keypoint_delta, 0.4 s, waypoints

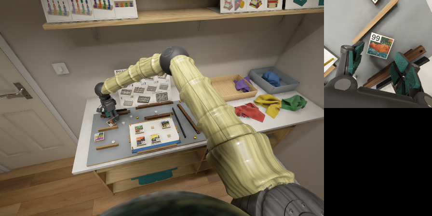R -343 728 661, 0 100 0, -71 0 70, 70. Base. Head -24 44. Camera 1651, 0 70 72, 100 0 0

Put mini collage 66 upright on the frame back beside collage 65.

R500512500500500502499499501 B500500500 E501500
